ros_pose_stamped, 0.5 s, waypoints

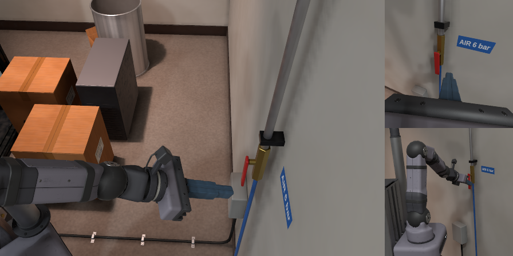R 247 512 947, 43 76 -48, 86 -50 -3, 0. Camera 481 200 1604, -49 44 -75, 67 74 0
pose: {position: {x: 0.2475, y: 0.5119, z: 0.9473}, orientation: {x: -0.750, y: -0.423, z: -0.435, w: 0.264}}
gripper: {position: 0.0000}

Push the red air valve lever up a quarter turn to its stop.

pose: {position: {x: 0.2584, y: 0.5393, z: 0.9148}, orientation: {x: -0.764, y: -0.389, z: -0.461, w: 0.228}}
